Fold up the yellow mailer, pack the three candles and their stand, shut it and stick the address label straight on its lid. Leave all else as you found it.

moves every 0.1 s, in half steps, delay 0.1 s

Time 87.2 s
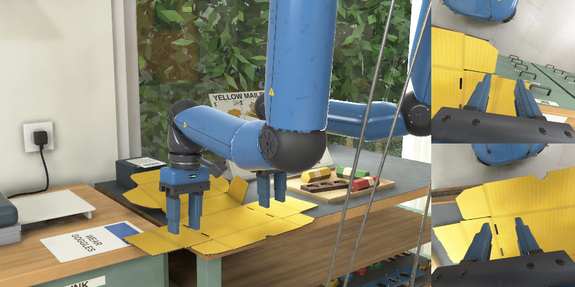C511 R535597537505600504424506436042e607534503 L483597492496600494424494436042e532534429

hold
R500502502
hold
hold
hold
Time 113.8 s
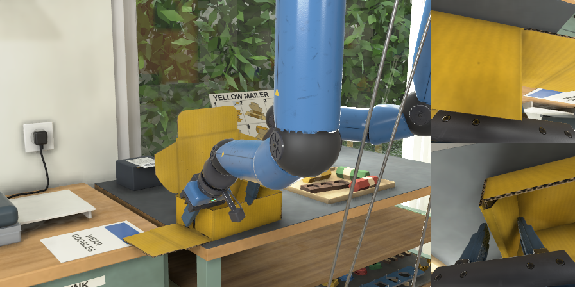C511 R526601558482596520421498439051e603534506 L483600529459576550422500437006e533534427

hold
R500502500500500498500
hold
R500502502500500500460
R500502502500500500460
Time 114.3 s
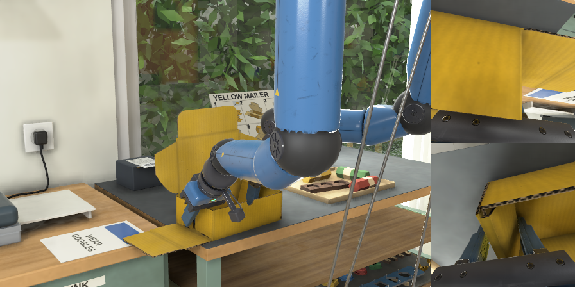C511 R526603558485597519421500439051e603534506 L483600529459576550422500438006e532534427

R498504502500500500460
hold
R500500502
R503500506502500498460
hold
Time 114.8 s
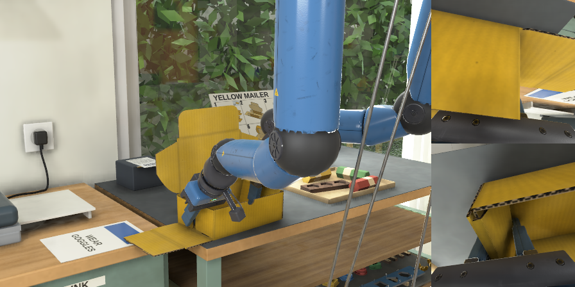C511 R526603558484597518421498439022e603534506 L483600529459576550422499438006e532534427

R498502502
hold
hold
hold
hold
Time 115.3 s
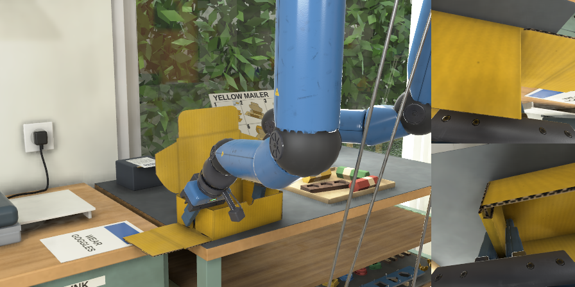C511 R527603559485597519421500438013e603534506 L483600529460577550422499438006e532534427

R496500500
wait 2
R496500500504502504509
R494498503509502509500
R491498507522502520500
R489498509536502530500
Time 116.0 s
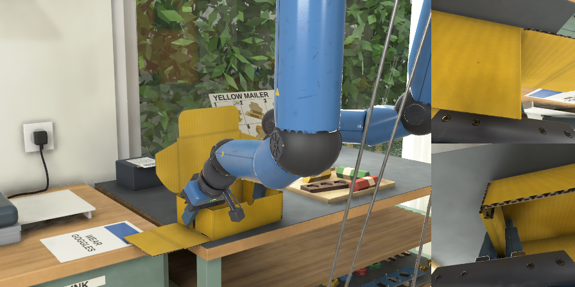C511 R526603559482596522422500438014e606534504 L483600529459576551422499438006e532534427

R493500507535502528500
R494504505531502525509
R496508500518500516500
R498512498
hold
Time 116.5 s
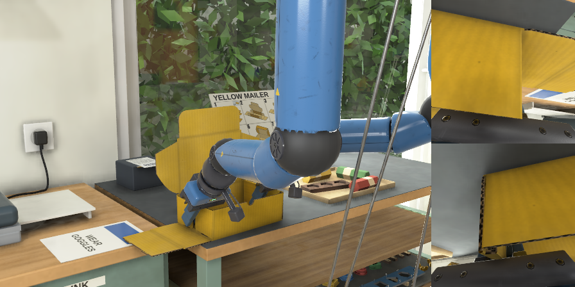C511 R525602561466583543421500438015e614534500 L483600529460577550421500438006e532534427

hold
L498510498500498500516
hold
hold
hold
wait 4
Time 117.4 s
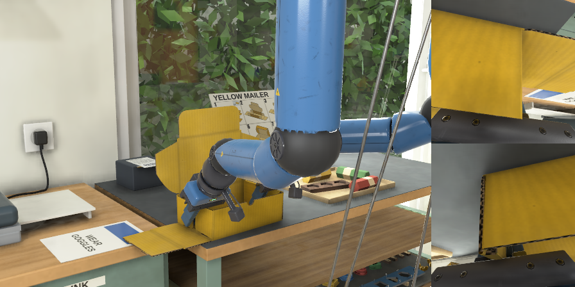C511 R525602561466583543421500438014e614534500 L483601529461577550421500438022e532534428

hold
hold
L507484487494500497500
L522440467483500488500
L511414451471500477500
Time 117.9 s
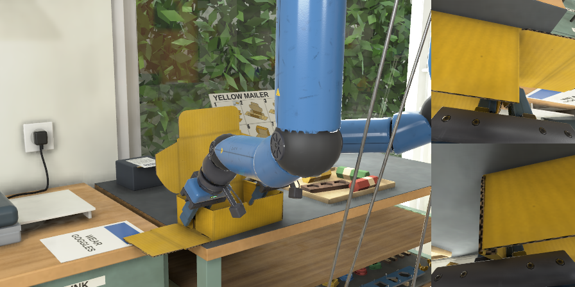C511 R525602561465583543422500438014e614534500 L485595526464582545421500438022e533534425

L480426434460500468500
L446450428456500467500
L415476427456500467500
L399498429460500470500
L392512432468500480500
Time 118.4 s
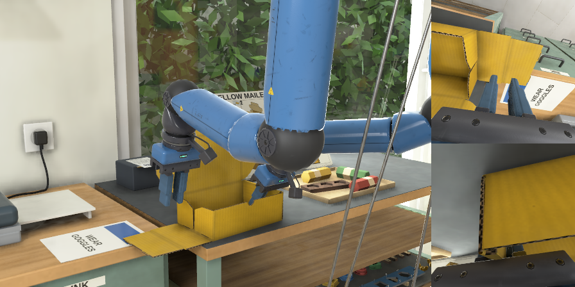C511 R525602561465583543422500438014e614534500 L469583507491599511421499439022e525534439

L405538442477500489500
L433572459485500494500
L461572476492498497500
L483536492
L496508498498500502500
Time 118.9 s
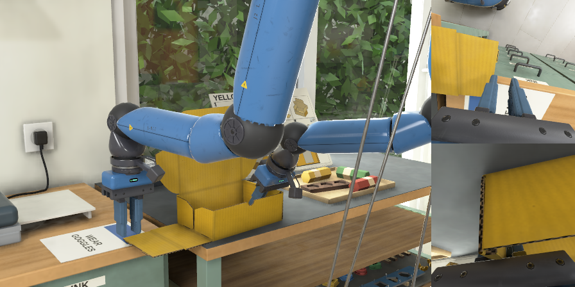C511 R525602561465583543422499438014e614534500 L454597497498600498421497438022e514531445

L500500500
hold
L500504500500500500478
L502512498500498500500
L502524498
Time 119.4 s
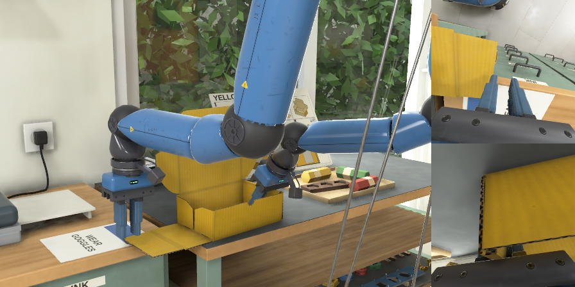C511 R525602561465583543422499438014e614534500 L454598497497600498422496438017e515532445

L500538500
L500538502
L502526504
L507514505
L511506509
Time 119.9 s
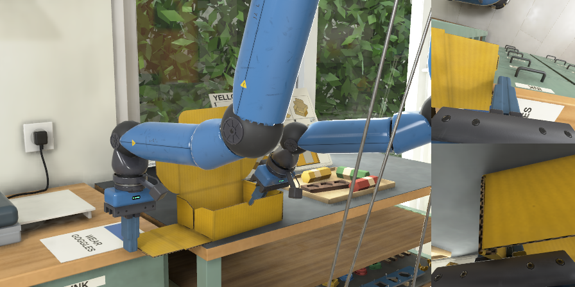C511 R525602561465583543422499438014e614534500 L455605497497600498422496438000e515532445

L511502509
hold
L502496504502500496500
L502488504507500489500
L503478506511500487500
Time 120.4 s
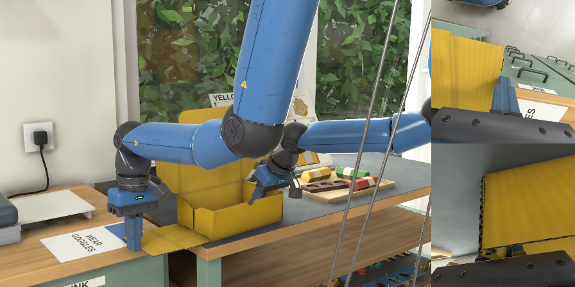C511 R525602561465583543422499438014e614534500 L456604498500600500422500438000e515531445

L505472506509500489500
L509466507505500493500
L515462512
L522458518500500500500
L531456525496500502500
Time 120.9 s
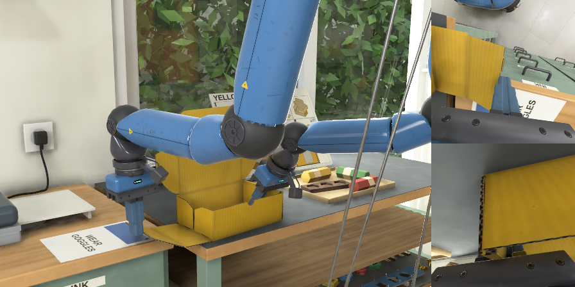C511 R525602561465583543422499438014e614534500 L459595500504600504422506437000e515532445

L518472516494502505500
L489498493494502505500
L469524477496500504500
L467546474
L476558481502500498500
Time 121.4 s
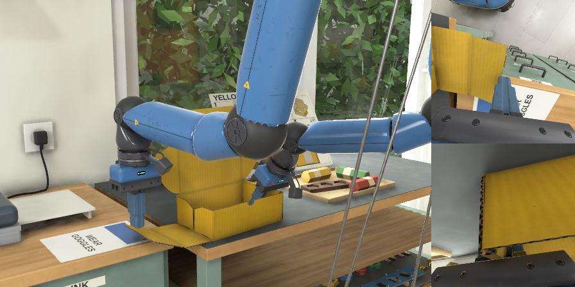C511 R525602561465583543422500438014e614534500 L457596498500600500422500438000e515532445

L489562493504500496500
L503546506512500485500
L513516513528500467500
L518496514537500454500
L515488512541500449500
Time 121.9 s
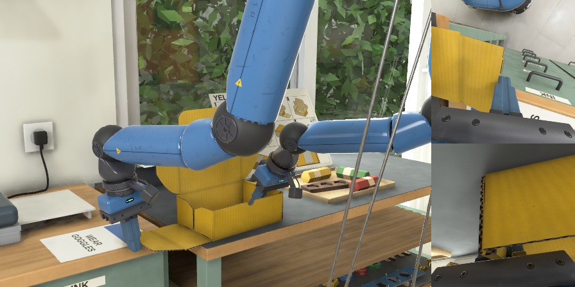C511 R525602560465583543422499438014e614534500 L458604499523596518425529440000e509530445

L518484516541500453500
L522476518534498462500
L527474521527498471500
L527478521520498480500
L522478518513498487500
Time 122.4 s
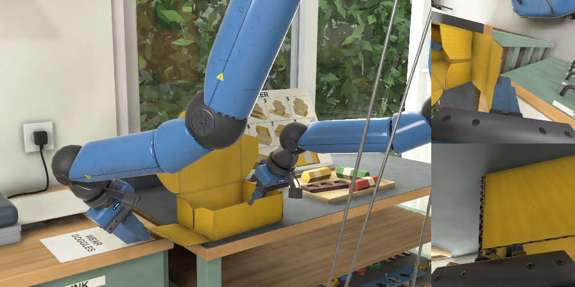C511 R525602560465583543422500438014e614534500 L463598504551573545443568454000e501528445

L518472514
L516466514502500500500
L520464516502498500500
L518472514502498500500
L509488509
